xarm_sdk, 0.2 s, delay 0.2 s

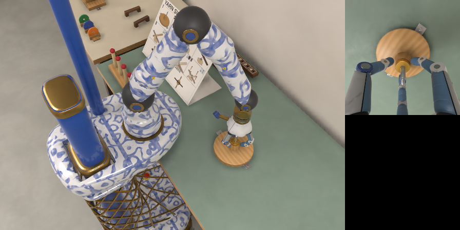R 338 -224 68, 0 -1 -100, 100 1 0, 44, tips 0 -30 146, 26 15 147, -26 14 146. Base. Camera -178 -639 1103, 29 51 -81, 85 -52 -2
arm.set_servo_cartesian([338.2, -224.2, 68.4, -179.8, 0.4, 90.7])
arm.set_gripper_position(263)
arm.move_thumb(0.0, -30.0, 146.3)
arm.move_index(26.0, 14.8, 146.9)
arm.move_middle(-26.2, 14.5, 146.4)
base.move(0.0, 0.0, 0.0)

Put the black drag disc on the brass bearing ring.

arm.set_servo_cartesian([338.0, -224.0, 89.0, -179.8, 0.4, 90.7])
arm.set_gripper_position(264)
arm.move_thumb(0.0, -29.8, 146.2)
arm.move_index(26.2, 15.0, 146.8)
arm.move_middle(-26.7, 14.4, 146.3)
base.move(0.1, 0.0, 0.0)
